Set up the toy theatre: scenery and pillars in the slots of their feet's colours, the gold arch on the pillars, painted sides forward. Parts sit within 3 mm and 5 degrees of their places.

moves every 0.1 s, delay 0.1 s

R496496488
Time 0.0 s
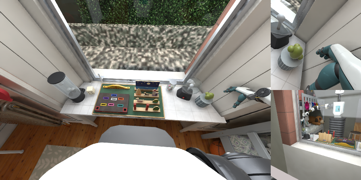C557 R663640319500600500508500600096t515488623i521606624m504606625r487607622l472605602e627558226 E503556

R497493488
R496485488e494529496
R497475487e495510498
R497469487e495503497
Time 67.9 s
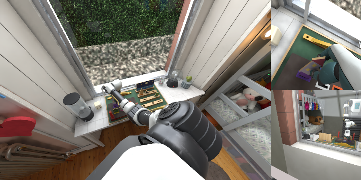C550 R452684373494590456476541588001t515538624i524553626m507554625r490543556l478541551e504623302 E453549

R504498492510500503500
R503499492510500503500
R503500491510500503500
R504500491510500502500
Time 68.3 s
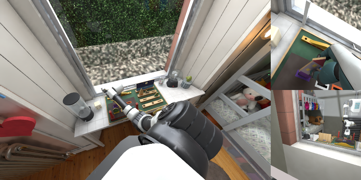C550 R454683371489595471474526593001t515538624i524553626m507554625r490543556l478541551e511630292 E453549

R504500491510500502500
R502501491509500501500
R499502491508500499500
R497503492508500497500
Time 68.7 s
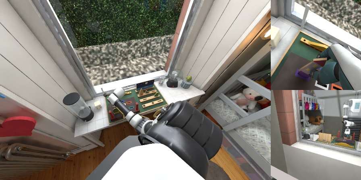C550 R455683368486598483474513596001t515538624i524553626m507554625r490543556l478541551e514633284 E453549

R496503491508499496500
R497503492508499495500
R497504492507499496500
R497505493506500497500
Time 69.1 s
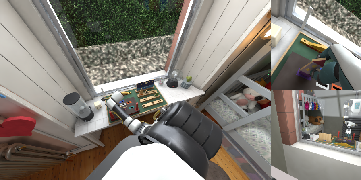C550 R454684366492600494474504596001t515538624i524553626m507554625r490543556l478541551e511634278 E453549

R498505494505500498500
R498505495505500498500
R498504495
R499503496502500499500
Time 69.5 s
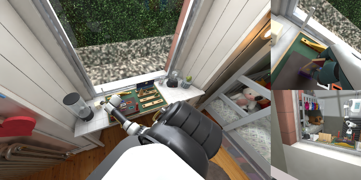C550 R453685365495600500474498596001t515538624i524553626m507554625r490543556l478541551e510634275 E453549

hold
R500501498
hold
Rt502513496i498492497m499494498
Rt501504499i499497499m500498499
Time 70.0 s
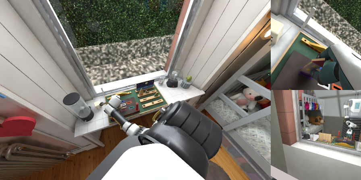C550 R453686365496600502474497596001t515538624i524553626m507554625r490543556l478541551e510634275 E453549

Rt500499500i500501500m500501500
Rt500497500i500503500m500503500
Rt500496500i500505500m500505500
Rt500490500i501514500m500510500r500500503l500499503
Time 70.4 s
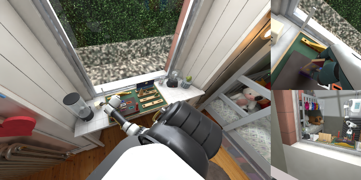C550 R453686365496600502474497596006t515535624i524555626m507556625r490543556l478541551e510634275 E453549

Rt500494500i500511499m500508500r500499504
Rt500497500i499506499r500498507l501498506
Rm500501500l501499503
Rt500501500i500499500r500501503
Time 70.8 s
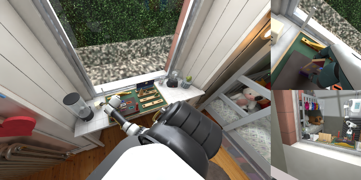C550 R453686365496600502474497596022t515528624i524566625m507565625r490541560l478540554e510634275 E453549

R501499499r500500502l500500502
R504492500r500500502
R510484503r500499502
R522477508l500500502
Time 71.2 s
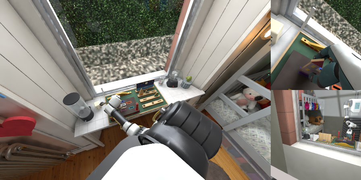C550 R453685365496600502474497596021t515529624i524565625m507565625r490541565l478539557e511634275 E453549

R534474513
R541474517l501500501
R545475519500499499500
R546477520
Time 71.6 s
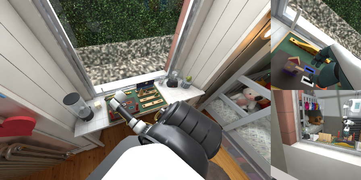C550 R467674371496600502474497596021t515529624i524565625m507565625r490540566l479539559e526635282 E453549

R546479520499498499500
R546481521
R547483523500498499500
R546486525
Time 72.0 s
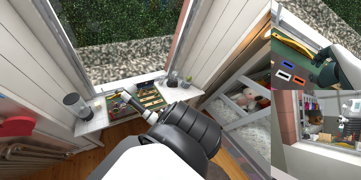C550 R484666379497600501472498596021t515529624i524565625m507565625r490540566l479539559e543630290 E453549

R546490528500499498500
R545496531500499498500
R544503533
R544507531500498499500
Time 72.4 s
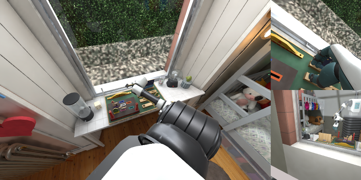C550 R502662390499600501470499595021t515529624i524565625m507565625r490540566l479539559e562617302 E453549

R546509528
R547515523500499499500
R546523518
R540530512
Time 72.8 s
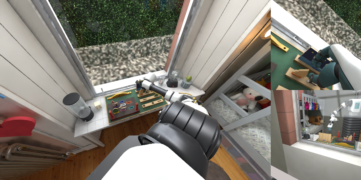C550 R520666402500600500468500595021t515529624i524565625m507565625r490540566l479539559e571606309 E453549

R533534508
R522529503
R514521500
R507510498
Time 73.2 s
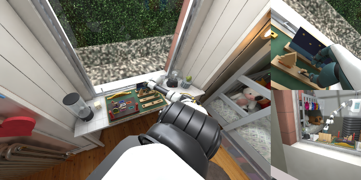C550 R534680407499600500468500595021t515529624i524565625m507565625r490540566l479539559e568608308 E453549

hold
R500499497
hold
hold
hold
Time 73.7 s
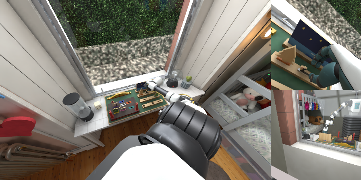C550 R535682407500600500468500595021t515529624i524565625m507565625r490540566l479539559e567609308 E453549

R500506497t500505500i500495500m500495500
R499513497
R499521497t500505500i500495500m500495500
R499523498t500504500i500494500m500495500
R500522496t500504500i500495500m500495500
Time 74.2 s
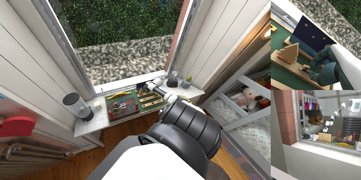C550 R535688407500600500468500595010t515534624i524559626m507560625r490540566l479539559e561613308 E453549

R500515496t500504500i500494500m500495500
R500507496t500505500i500494500m500494500
Rt500503499i499498499m500498499
Rt501510496i498496497m499496497r500500499l500500499
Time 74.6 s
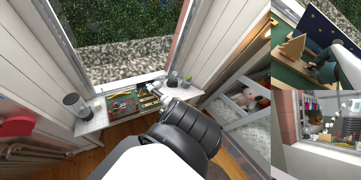C550 R535694407500600500468500595003t515537625i525555626m507555626r490540566l479539559e557615309 E453549

Rt502517493i498493496m499494496r500500497l500500497
Rt502519493i498491497m499492496
R501493496r500500497l501500497
R501485496i498491496r500500497l501501498
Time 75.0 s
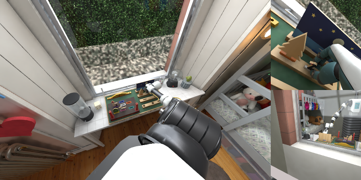C550 R535694407500600500468500595001t515539624i524555625m506555625r490540563l479539557e557615309 E453549

R500474496l501501498
R499464493t502517493r500500497l500500498
R496457486498500500500
R490454477495500500500r500501497l500500498
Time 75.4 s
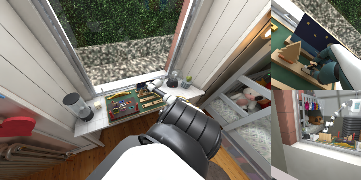C550 R535686407500600501468499595001t515539624i524554625m506555625r490540560l479540554e565611308 E453549

R481459469492501500500
R472468465488501500500
R463478464486501500500r499501498l500501499
R456489468486501500500
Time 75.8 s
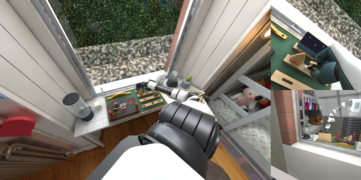C550 R528670396500600491469509595001t515539624i524554625m506555625r491541557l479540552e577599309 E453549

R452501472486501500500
R449508475485500500500
R448513478485500500500
R447517480486501500500
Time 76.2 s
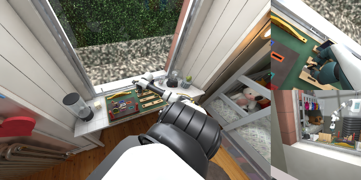C550 R507669384499595469470529591001t515539624i524554625m506555625r490542556l478541551e558615308 E453549

R448521482486501499500
R450523484487500499500
R450524485489500500500
R453523485494500500500
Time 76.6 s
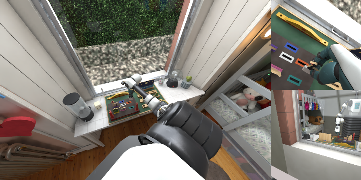C550 R486677377499587451470546584001t515539624i524554625m506555625r490542556l478541551e530623307 E453549

R461520487
R471515490
R483509494
R494504496
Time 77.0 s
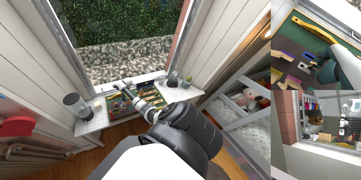C550 R472684373499585448470550582001t515539624i524554625m506555625r490542556l478541551e519624306 E453549

R499501497500500500500
hold
hold
hold
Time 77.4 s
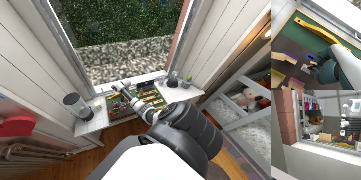C550 R470685373499585448470550582001t515539624i524554625m506555625r490542556l478541551e517624305 E453549

R500502499501500500500
R500505499502500500500
R500506499
R500506498502500499500
R500505499
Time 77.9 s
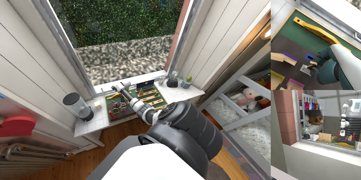C550 R470687373499586449470548582001t515539624i524554625m506555625r490542556l478541551e517624305 E453549

R500505500
R500504501
R499503502
R500502501502500501500
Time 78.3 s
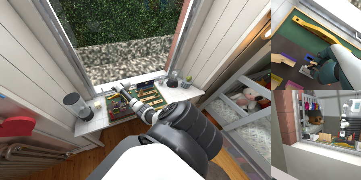C550 R470689374500587450471548583001t515539624i524554625m506555625r490542556l478541551e515624305 E453549

R503500498507500502500
R505499495511500504500
R505498492513500505500t502516494i497490496m499491495r500501500l500501499
R505498493513500505500
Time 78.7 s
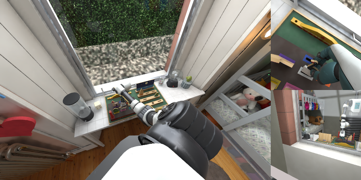C550 R471689374498590457470540586001t515539624i524555625m506555625r490542556l478541551e519626302 E453549

R503499492512501504500
R503500492512501503500
R503501492512500503500
R503502492513500502500
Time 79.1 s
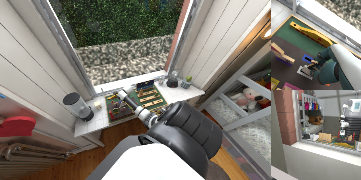C550 R472689373492597476469521593001t515539624i523555625m506555625r490543556l478542551e528632291 E453549

R501503492512499499500
R499504491510499496500
R497504492510499494500
R497505493509499494500
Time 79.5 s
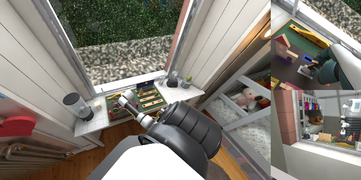C550 R472689371493599491468507594001t515539624i523555625m506555625r490543556l478542551e528634283 E453549

R498506493507500495500
R499507494506500497500
R499507495506500498500
R499506496504500498500
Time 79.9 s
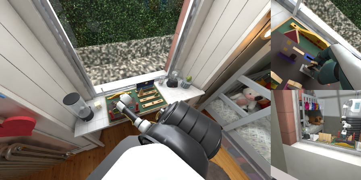C550 R471691369499600501468499595001t515539624i523555625m506555625r490543556l478542551e526635278 E453549

R499503497
hold
hold
Rt501508497i499495498m500495498
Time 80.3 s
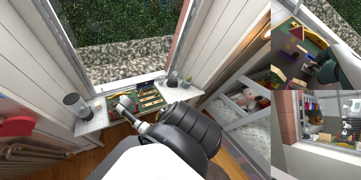C550 R471692369501600503468497595001t515539624i523555625m506555625r490543556l478542551e525635278 E453549

Rt500501500i500499500m500499500
Rt500498500i500502500m500502500
Rt500496500i500505500m500504500
Rt500492500i500509500m500509500r500499502l500499501
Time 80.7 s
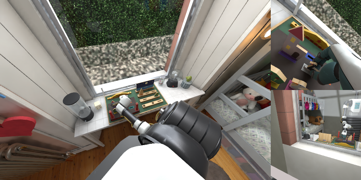C550 R471692369501600503468497595004t515537624i523556625m506555625r490543556l478542551e525635278 E453549

Rm500508500r500499504l501498505
Rl500499504
Rr500499506l501498504
R501495499l501499504
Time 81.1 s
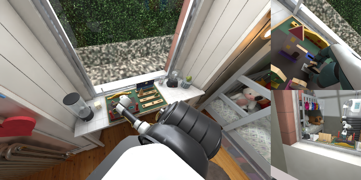C550 R471692369501600503468497595020t515529624i523564625m506564625r490542560l478540555e525635278 E453549

R503486499r500499505l501499504
R511476502501500499500r500500502
R523468506501500498500r500500502l500500502
R536467511501500497500
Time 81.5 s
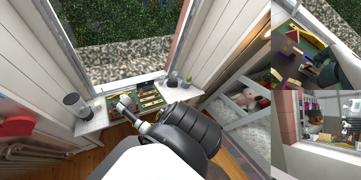C550 R474686370501600504468497595021t515529624i523565625m506565625r490541565l479539559e530635279 E453549

R544472514500500497500
R549479515500500496500
R551486516501500496500
R552493517501500496500
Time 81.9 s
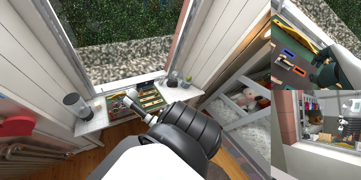C550 R490676375505600504468498595021t515529624i523565625m506565625r490541566l479539560e545632285 E453549

R553499518501500496500
R553502517501500497500
R554504516501500496500
R555503515501500496500
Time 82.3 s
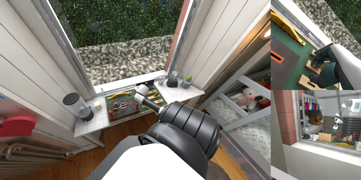C550 R513675383510599505468498595021t515529624i523565625m506565625r490541566l479539560e570617295 E453549

R554503515501500496500
R555502514501500497500
R555502514501501497500
R555503513501501496500
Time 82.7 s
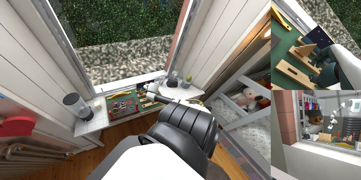C550 R535676390515599506467499595021t515529624i523565625m506565625r490541566l479539560e583600301 E453549

R553503512501500496500
R545503509500500497500
R534502506
R521501502
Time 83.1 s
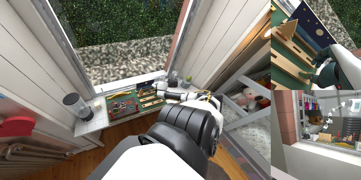C550 R554678395519598506468500595021t515529624i523565625m506565625r490541566l479539560e587591304 E453549

R510499498
hold
hold
hold
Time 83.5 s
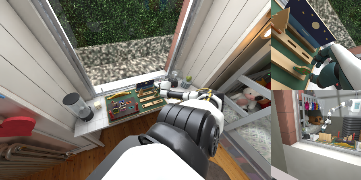C550 R558678396520598506468500595021t515529624i523565625m506565625r490541566l479539560e587590304 E453549

R500505497t500505500i500495500m500496500
R500512497501499500500
R499520497i500495500m500496500
R499524497t500504500i500494500m500495500
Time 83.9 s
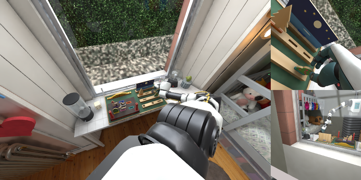C550 R558682397519598507467500594013t515533624i523560626m506561625r490541566l479539560e585595303 E453549

R499522497t500504500i500495500
R500515496t500504500i500494500m500495500
R500507496t500504500i500494500m500495500
Rt500499500i500499499m500495500
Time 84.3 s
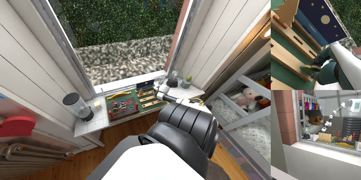C550 R558690397519598507467499594004t515536625i524554626m506556625r490541566l479539560e579606300 E453549

R501500496500500499500t501504499i499496498m500499499
Rt502512496i499494497m500497498r500500498l500500498
Rt502519493i498492497m500495497r500500497l501500497
R501494497t502520492i498490496m500493496
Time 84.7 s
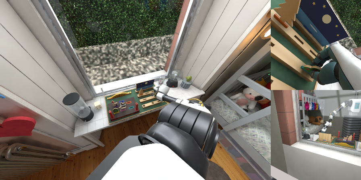C550 R558690397520598507467500594002t515537624i524554626m506554625r490541564l479539558e578606300 E453549

R501485497r500500497l501501497
R495479494t502518493r500500497
R484478489l500500498
R471481484m499492496r500500497l500500498
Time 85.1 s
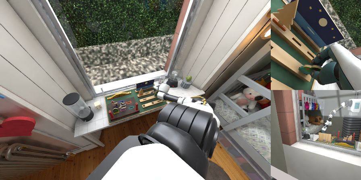C550 R556685396520598507467500594001t515538624i525553625m507555625r490541561l479540555e581602300 E453549

R460485479
R453488477496501500500r500501497l500501498
R451491477490501500500
R450492478485501500500
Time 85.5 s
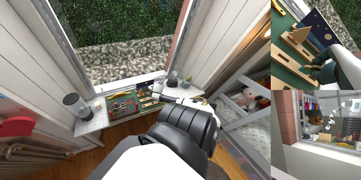C550 R540680389520598504468503595001t515538624i525553625m507555625r490541558l479540553e582602299 E453549

R450494477482501500500r500501498l500501498
R451496477482501500500
R451500477482501500500
R452503478482501499500
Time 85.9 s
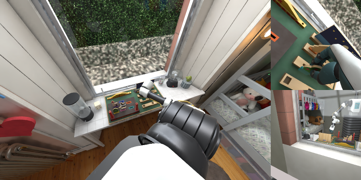C550 R520678380520596481469525592001t515538624i525553625m507555625r490542556l478541551e569614300 E453549

R451506478481501499500
R452507478484501499500
R455508478488501500500
R462508481493500500500
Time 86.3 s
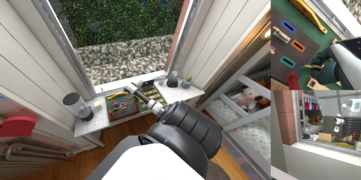C550 R499680370520588457470547583001t515538624i525553625m507555625r490542556l478541551e541626301 E453549

R473507486
R484504491
R494502495
hold
